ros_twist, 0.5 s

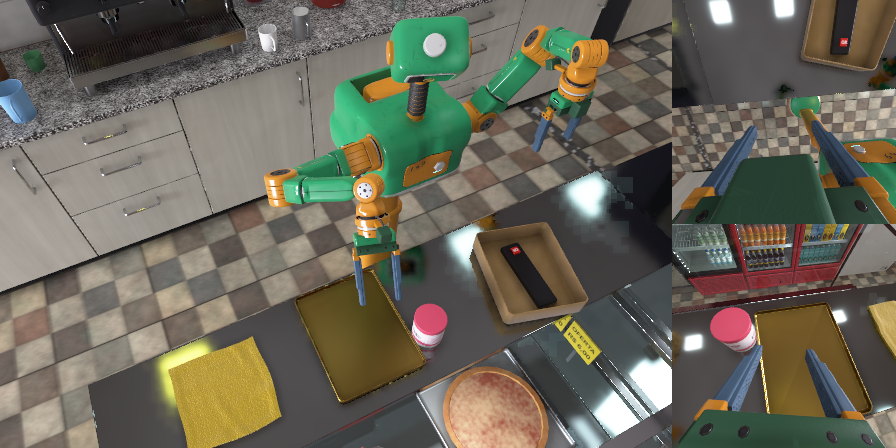R 411 -287 1247, 61 -18 -77, -29 -96 0, 63. L 273 233 1346, 0 0 -100, 0 -100 0, 80. Camera 854 -570 2183, -56 24 -80, 43 90 -3

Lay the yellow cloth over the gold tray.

right_twist: {linear: {x: 0.005, y: -0.226, z: -0.034}, angular: {x: -0.02, y: -0.07, z: -0.14}}
right_gripper: {position: 0.063}
left_twist: {linear: {x: 0.000, y: -0.001, z: 0.000}, angular: {x: 0.00, y: 0.00, z: 0.00}}
left_gripper: {position: 0.080}
